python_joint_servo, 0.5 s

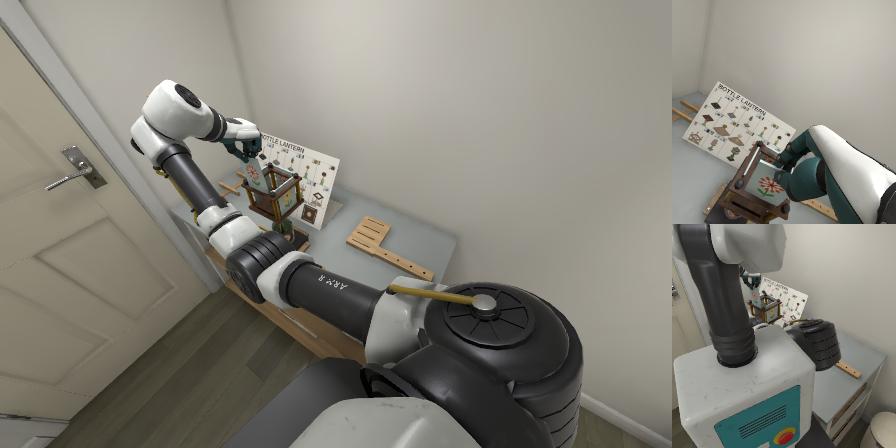R joints 61 -12 64 -53 -101 63, 632 -248 1136, 16 -13 -98, 27 -95 17, 0, tips 15 40 123, 24 52 126, 6 52 124, -10 43 56, -22 42 51. Torso joints 375. Base. Head -41 46. Camera 64 -55 1476, 51 -46 -73, -66 -75 1
arm.servo_j([1.061, -0.207, 1.118, -0.930, -1.771, 1.100])
arm.gripper.move(0.000)
arm.move_thumb(0.015, 0.040, 0.123)
arm.move_index(0.024, 0.052, 0.126)
arm.move_middle(0.006, 0.052, 0.124)
arm.move_ring(-0.010, 0.043, 0.056)
arm.move_little(-0.022, 0.042, 0.051)
torso.move(0.375)
base.move(0.000, 0.000, 0.000)
head.move(-0.718, 0.802)

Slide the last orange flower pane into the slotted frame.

arm.servo_j([0.949, -0.213, 1.288, -0.923, -1.728, 1.121])
arm.move_thumb(0.023, 0.085, 0.091)
arm.move_index(0.016, 0.024, 0.109)
arm.move_middle(0.004, 0.031, 0.110)
arm.move_ring(-0.010, 0.043, 0.055)
arm.move_little(-0.021, 0.042, 0.052)
